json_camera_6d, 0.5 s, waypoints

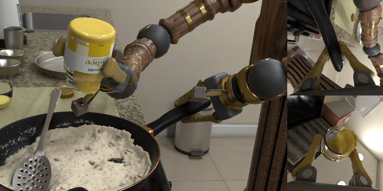R -91 -59 621, -20 -15 -97, 89 38 -24, 73. L 90 31 849, -63 29 72, -37 -93 5, 18. Camera 415, 7 -93 -36
{"right": {"position": [-0.091, -0.059, 0.621], "rotation": [-0.406, 0.912, -0.056, 0.892, 0.383, -0.241], "gripper": 0.073}, "left": {"position": [0.090, 0.031, 0.849], "rotation": [-0.685, 0.238, -0.689, -0.369, -0.928, 0.046], "gripper": 0.018}}

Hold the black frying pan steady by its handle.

{"right": {"position": [-0.091, -0.060, 0.620], "rotation": [-0.583, 0.812, -0.006, 0.787, 0.564, -0.251], "gripper": 0.064}, "left": {"position": [0.090, 0.032, 0.849], "rotation": [-0.686, 0.236, -0.689, -0.375, -0.925, 0.056], "gripper": 0.000}}
